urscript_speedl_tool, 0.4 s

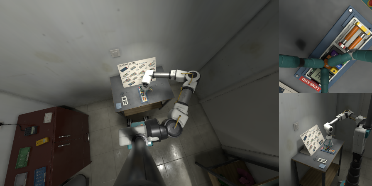R 59 1030 401, 0 100 0, -92 0 -39, 8, tips 0 -9 166, 10 5 167, -10 4 167. Base. Camera 1069, 0 93 36, 100 0 0

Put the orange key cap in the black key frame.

speedl(in_tool([0.000, 0.003, 0.021, 0.00, 0.01, 0.04]), a=5)
rq_move(248)
set_thumb([0.000, 0.000, 0.000])
set_index([0.000, 0.000, 0.000])
set_middle([0.000, 0.000, 0.000])
set_base([0.000, 0.000, 0.000])
